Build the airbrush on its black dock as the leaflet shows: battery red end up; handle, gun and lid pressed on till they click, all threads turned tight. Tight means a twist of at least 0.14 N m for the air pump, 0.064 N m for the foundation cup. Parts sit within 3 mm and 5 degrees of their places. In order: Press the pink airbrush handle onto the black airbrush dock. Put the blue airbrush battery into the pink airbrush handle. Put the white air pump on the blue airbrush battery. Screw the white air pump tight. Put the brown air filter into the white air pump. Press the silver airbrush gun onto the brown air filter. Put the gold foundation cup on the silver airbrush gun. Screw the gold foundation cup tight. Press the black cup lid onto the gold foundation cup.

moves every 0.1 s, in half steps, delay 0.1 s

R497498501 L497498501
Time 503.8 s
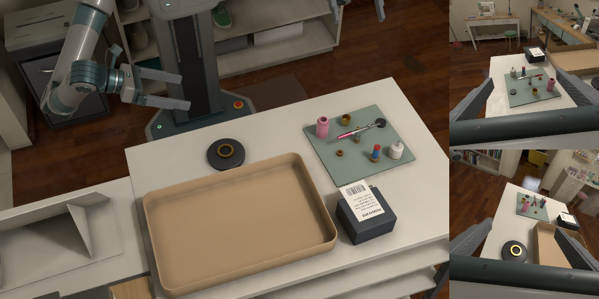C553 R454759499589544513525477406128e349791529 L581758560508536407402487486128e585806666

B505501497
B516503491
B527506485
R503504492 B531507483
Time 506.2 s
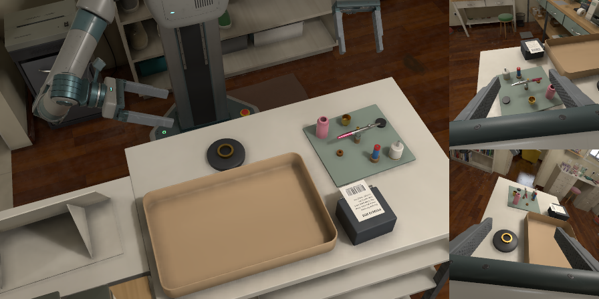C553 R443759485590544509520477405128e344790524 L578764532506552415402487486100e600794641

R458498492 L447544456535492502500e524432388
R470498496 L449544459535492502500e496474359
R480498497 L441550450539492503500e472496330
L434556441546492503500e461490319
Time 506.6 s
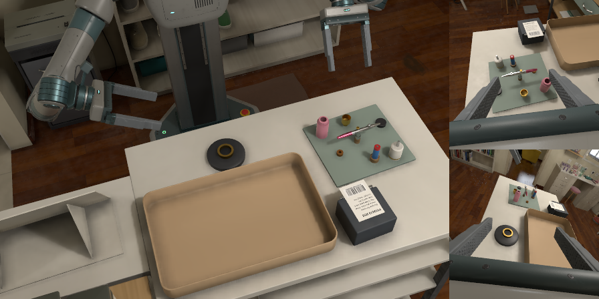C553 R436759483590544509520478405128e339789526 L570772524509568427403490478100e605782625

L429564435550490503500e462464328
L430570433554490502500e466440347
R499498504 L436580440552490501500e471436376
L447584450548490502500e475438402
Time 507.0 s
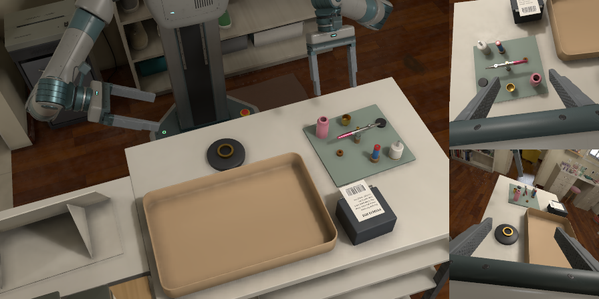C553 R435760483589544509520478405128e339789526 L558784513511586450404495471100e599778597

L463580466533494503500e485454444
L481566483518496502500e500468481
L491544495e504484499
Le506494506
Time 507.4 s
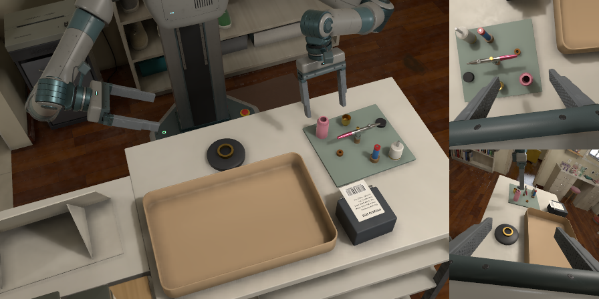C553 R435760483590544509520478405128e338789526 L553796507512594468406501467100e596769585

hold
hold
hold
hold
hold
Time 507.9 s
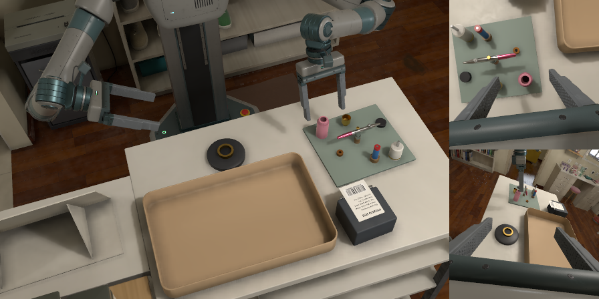C553 R435759483590544509520478405128e338789526 L552798507512594468406500467100e597768586

hold
R501496504 L499496504
hold
hold
R499498504
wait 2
L499524502e507494509
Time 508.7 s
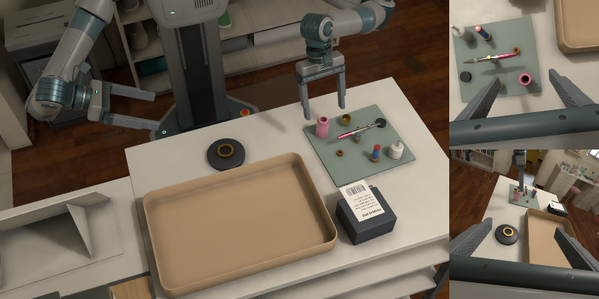C553 R435759483590544509520478405128e338789526 L552798507512594468406500467100e597768586

L500552500e509500516
L502576501
L502584501
L502580501
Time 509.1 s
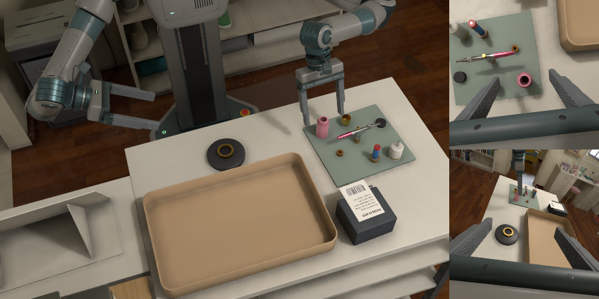C553 R435759483590544509520478405128e338789526 L552806507512594468406500467100e598768588

L501568503
L499544502
hold
hold
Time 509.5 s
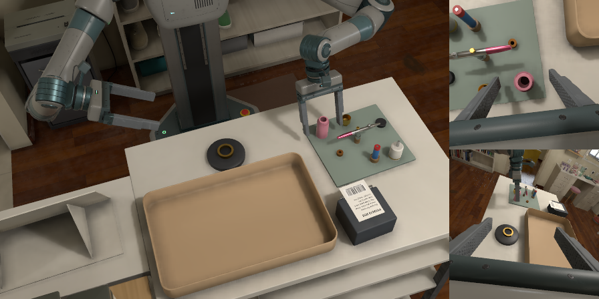C553 R435759483590544509520478405128e338789526 L553817507511594468406500467100e598774591

hold
hold
L499498502500500500460
L499498502500500500460
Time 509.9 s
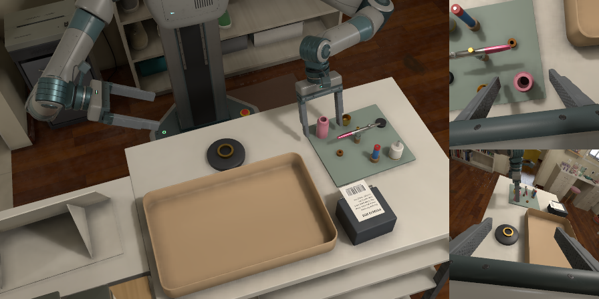C553 R435759483590544509520478405128e338789526 L552817507512594468406500467099e598774591

L499498502500500500460
L499498502500500500460
L499498502500500500460
L499498502500500500490
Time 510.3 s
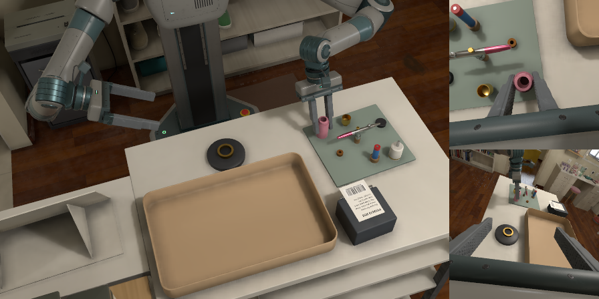C553 R435759483590544509520478405128e338789526 L552817507512594468406500467034e598774591

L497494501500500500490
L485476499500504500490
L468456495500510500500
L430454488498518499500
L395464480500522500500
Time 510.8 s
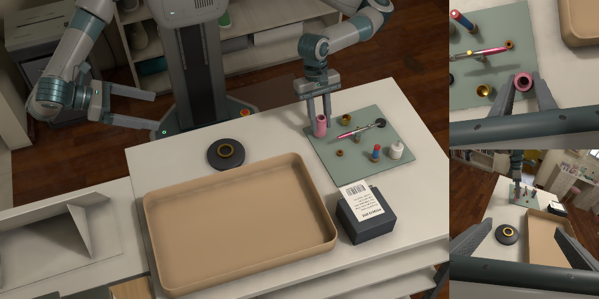C553 R435759483590544509520478405128e338789526 L550813506511594467405500470034e598773590

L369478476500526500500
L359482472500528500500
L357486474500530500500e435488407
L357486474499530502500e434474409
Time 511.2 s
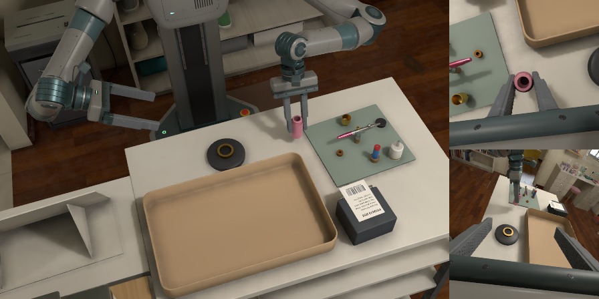C553 R435759483590544509520478405128e338789526 L529810502506594466401500484034e589774576

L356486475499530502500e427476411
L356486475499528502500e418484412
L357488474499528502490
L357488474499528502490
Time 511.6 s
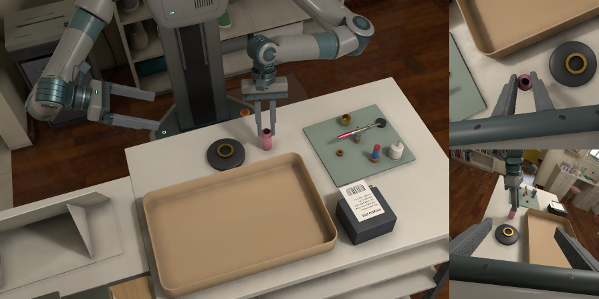C553 R435759483590544509520478405128e338789526 L506808497500594466400500500027e578770562

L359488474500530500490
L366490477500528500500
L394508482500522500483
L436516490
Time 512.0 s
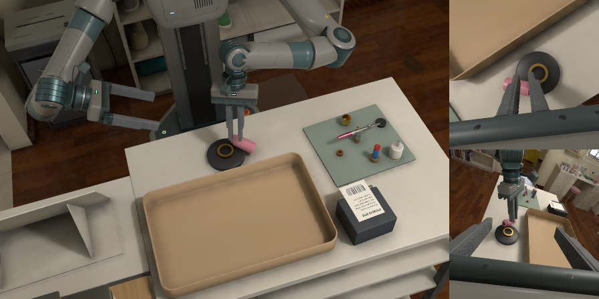C553 R435759483590544509520478405128e338789526 L483806493495594467401501516017e562769549

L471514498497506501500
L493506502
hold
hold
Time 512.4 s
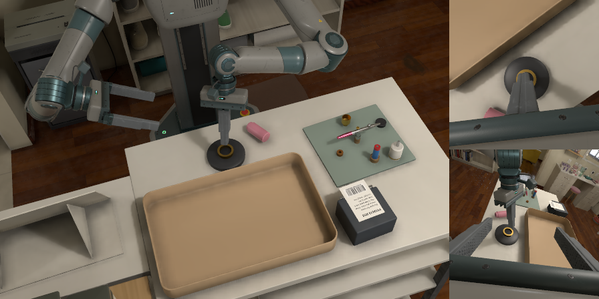C553 R435759483590544509520478405128e338789526 L477809492494594466402501520000e556770546

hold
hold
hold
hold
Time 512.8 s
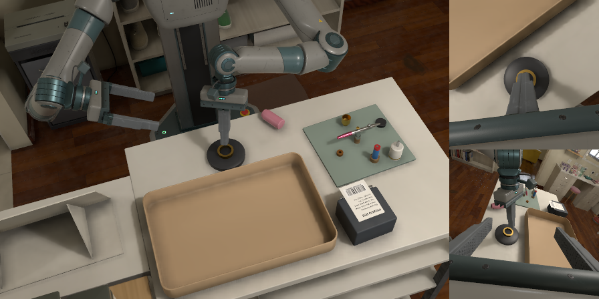C553 R435759483590544509520478405128e338789526 L477809492494594466402500520000e556770546

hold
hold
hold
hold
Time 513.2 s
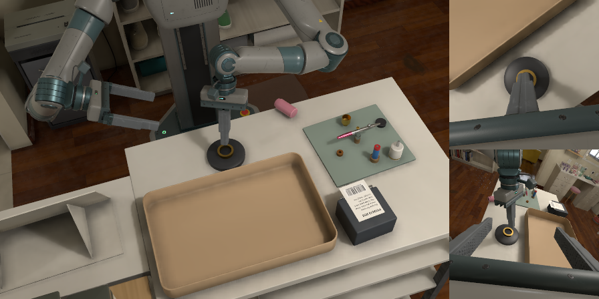C553 R435759483590544509520478405128e338789526 L477809492494594466402500520000e556770546

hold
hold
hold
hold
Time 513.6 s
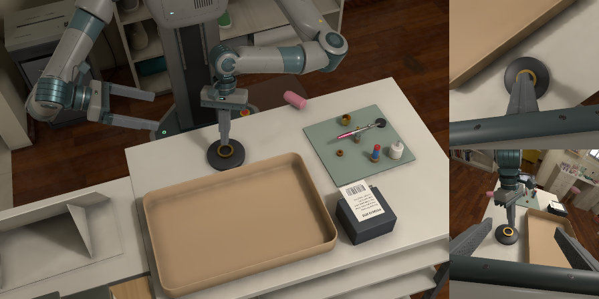C553 R435759483590544509520478405128e338789526 L477809492494594466402500520000e556770546

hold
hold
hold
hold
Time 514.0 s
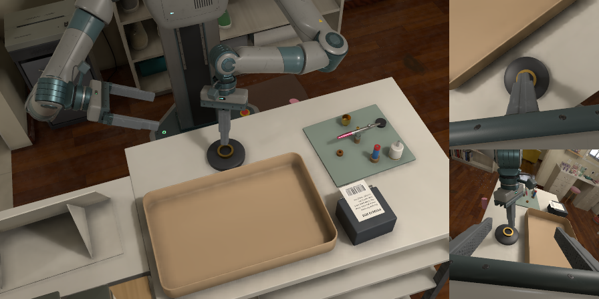C553 R435759483590544509520478405128e338789526 L477809492494594466402500520000e556770546

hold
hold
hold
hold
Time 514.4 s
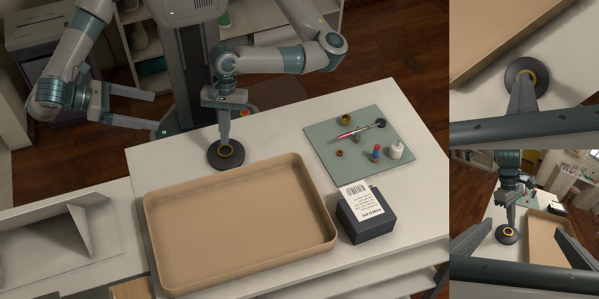C553 R435759483590544509520478405128e338789526 L477809492494594466402500520000e556770546

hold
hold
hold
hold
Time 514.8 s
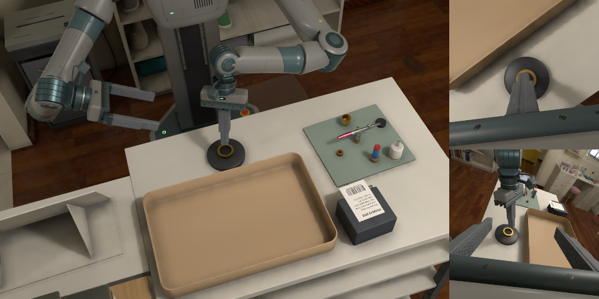C553 R435759483590544509520478405128e338789526 L477809492494594466402500520000e556770546

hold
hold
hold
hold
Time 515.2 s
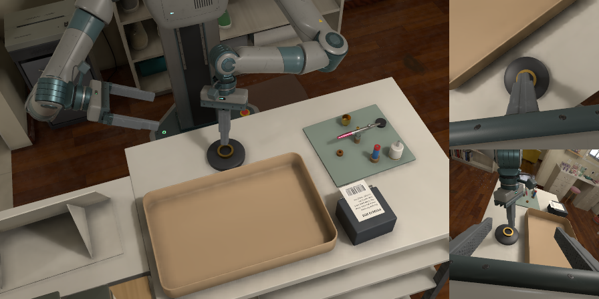C553 R435759483590544509520478405128e338789526 L477809492494594466402500520000e556770546

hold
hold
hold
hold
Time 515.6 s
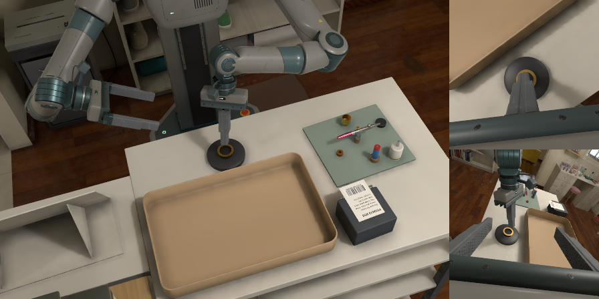C553 R435759483590544509520478405128e338789526 L477809492494594466402500520000e556770546

hold
L496474518500498500540e500480494
L491450537500496500540e505446487
L483424560500494500540e508412482
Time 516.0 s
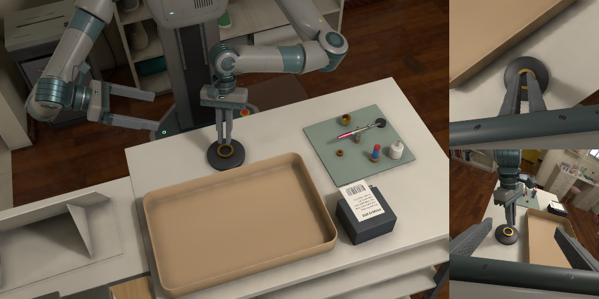C553 R435759483590544509520478405128e338789526 L477807493494594466402500519028e556770546

L478414581500494500540e508384482
L474418599500494500540e508376484
L471432615502492501540e498374487
L469452625502492501536e486398485
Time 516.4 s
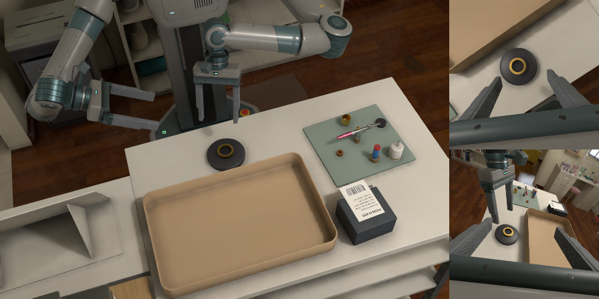C553 R435759483590544509520477405128e338789526 L473794505495594465401501516107e557753543

L467464631502492501500e475398487
L469478633502492501500e461422484
L471482627e457422485
L475488608502494501500e458426487
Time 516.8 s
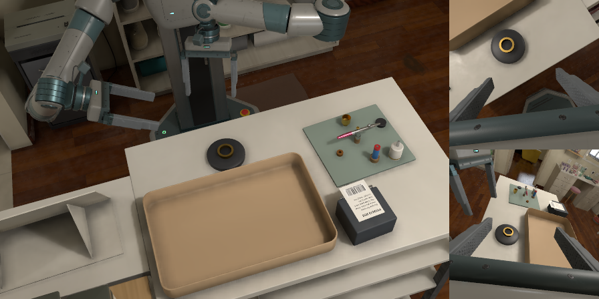C553 R435759483590544509520478405128e338789526 L467789526496593465401500511128e554736540

L481492585e465442490
L490496554
L495496528
hold
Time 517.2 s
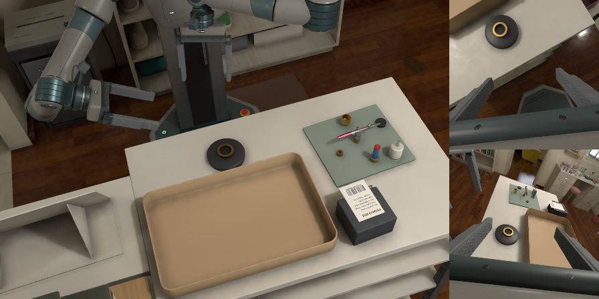C553 R435759483590544509520477405128e338789526 L464787538497593465400500509128e547726538

hold
L501498504502500501500
hold
hold
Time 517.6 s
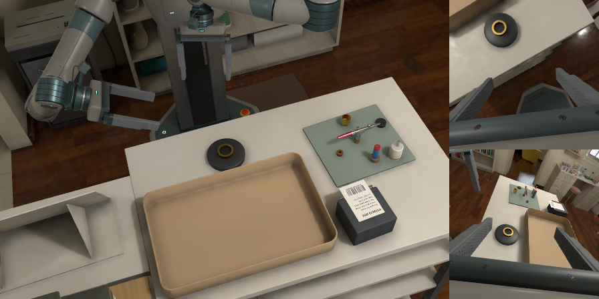C553 R435759483590544509520478405128e338789526 L464787539497594466400500509128e547725538

L531498496500498500500
L563498490500496500500
L604496481500492500500
L635494477500490500500
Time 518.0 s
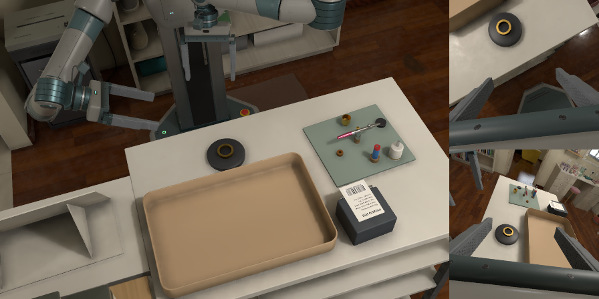C553 R434759483590543509520478405128e338789526 L469787538497594466400500508128e551726540

L653494473500488500500e656516605
L662494474500488500500
L665494477500488500500
L665492483500488500500
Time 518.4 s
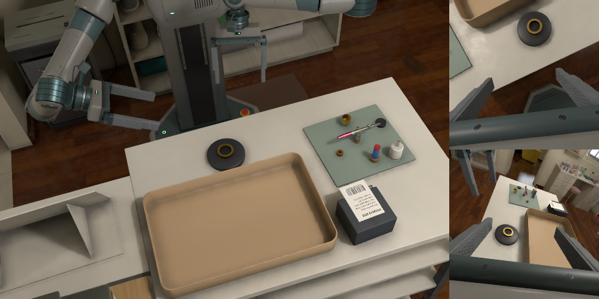C553 R435759483590544509520478405128e338789526 L494786533499594466400499502128e575729555

L668494493499488497500
L668496503499488497500e609520656
L668498516499488497500e595514664
L666498528500488500500
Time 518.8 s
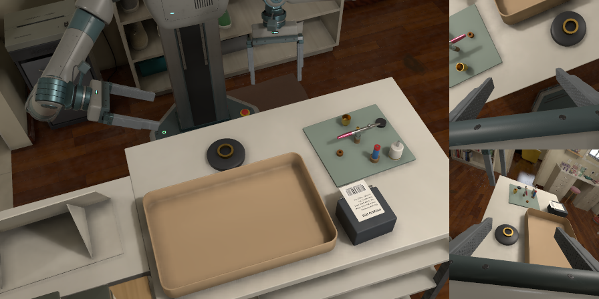C553 R435759483590544509520478405128e338789526 L521786531501594466400500495128e597733579

L661500543500488500500
L656500556500488500500
L652502570499488497500
L645504582501488498500
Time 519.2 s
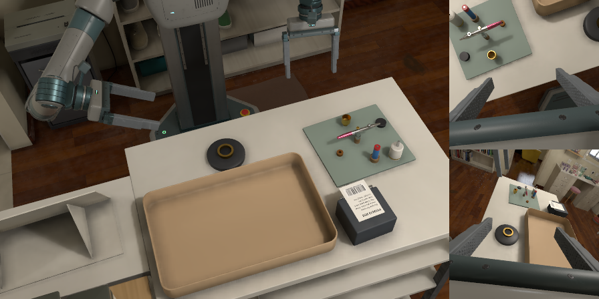C553 R435759483590544509520478405128e338789526 L547786538503594466401499489128e610736609

L637504594501488498500
L632504603501488498500
L624506613501488498500
L617506619500488500500
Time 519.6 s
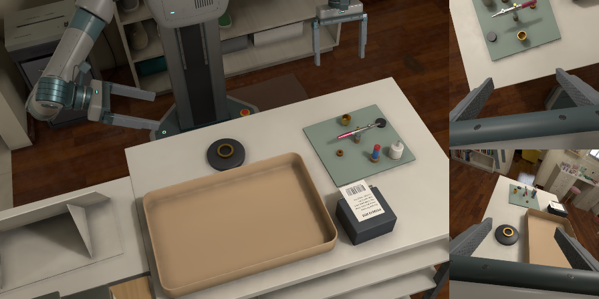C553 R435759483590544509520478405128e338789526 L570787553506594467402500483128e614739640

L614506624500488500500e460508683
L609506625500488500500e449512673
L604506621501488498500
L597506612501488498500
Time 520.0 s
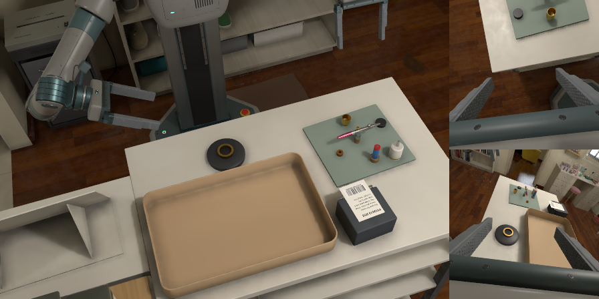C553 R435759484590544509520477405128e338789526 L589788572508594467403499476128e608740672

L578506593501490498500
L559504569
L534502542
hold
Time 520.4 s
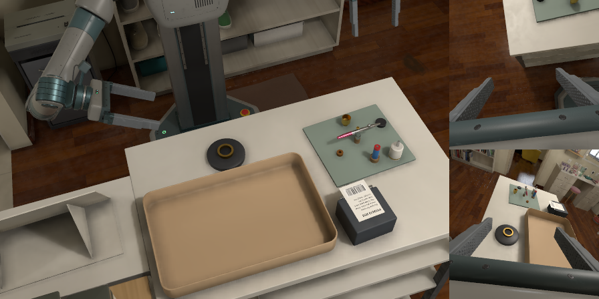C553 R435759484590544509520477405128e339789526 L602789587510594467404500472128e599741692

L504498508500498500500
hold
hold
hold
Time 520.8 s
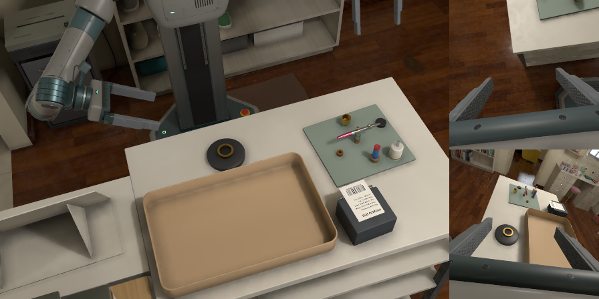C553 R435759483589544509520478405128e339789526 L603790588510594467404500471128e597741694

hold
hold
L498498499
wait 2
L497498501
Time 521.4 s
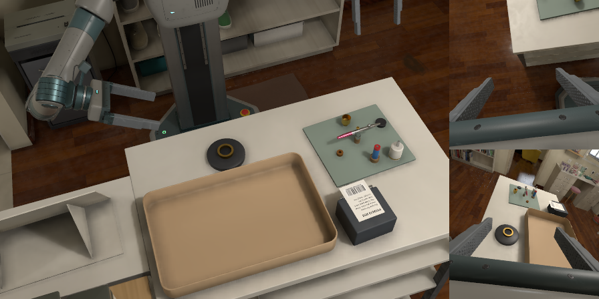C553 R435759483589544509520478405128e339789526 L603790588510594467404500471128e597741694

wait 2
R481498523 L503524516509484503500
R464498549 L510554531517468506500e510496484
R442498577 L517586548528450512500e515492476
R429498596 L520604558530438517500e516494472
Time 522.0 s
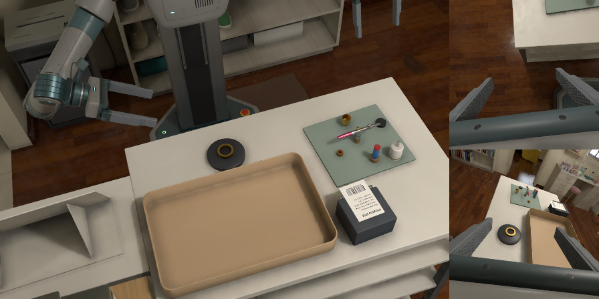C553 R432759488590544509520477405128e336789528 L604795591511596474408500461128e598740693

R421498606 L522616565533432522500e518492466
R420500610 L521620567534428524500e519494470
R419500612 L519622566531428528500e518496466
R417500611 L517622561527428531500e518500466
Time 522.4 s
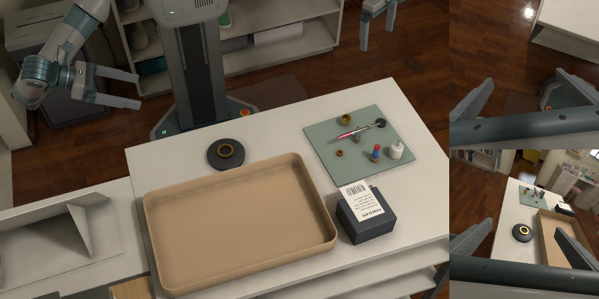C553 R420759504590544508519477405128e322791541 L608814600504600495429499429128e600739689

R417498611 L512622557524428534500e518502466
R417498611 L508622549521428537500
R420500610 L503624541517428538500
R423500605 L498626531512428538500
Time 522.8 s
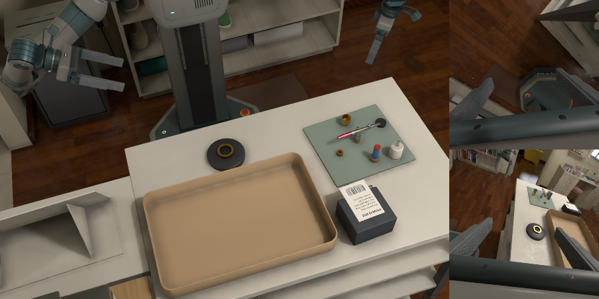C553 R406759522590543508519477405128e310792557 L610834609483598506464500407128e603739684

R435500590 L493628521508428539500
R451500568 L487628512503430539500
R470500543 L484620503498432537500
R484500522 L485612495495436534500
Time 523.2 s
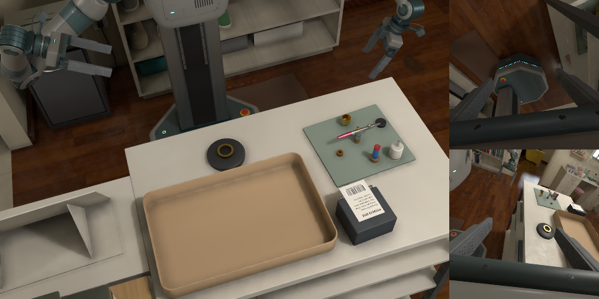C553 R397759535590544508519477405128e306797570 L608856612459591499504501400128e607741675

L484600490492442529500
L484588484491448525500
L485578482490452522500
L484574480490454522500
